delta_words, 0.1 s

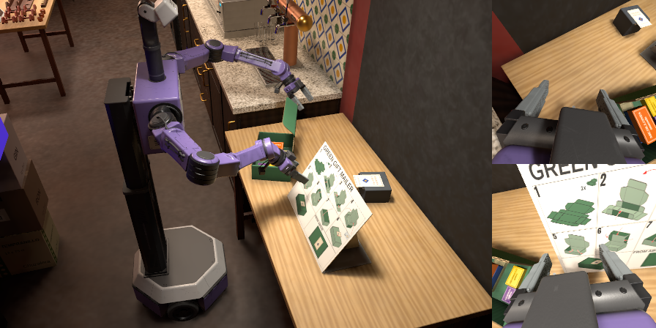R 185 1102 1318, 67 71 20, 28 0 -96, 94. L 265 1100 1851, 59 71 -38, -55 0 -84, 94. Base. Camera 1279, -2 62 78, 100 3 0

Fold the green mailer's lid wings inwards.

R up 1 away 1 tipaway 0 L left 1 up 1 tipaway 0 B500500500
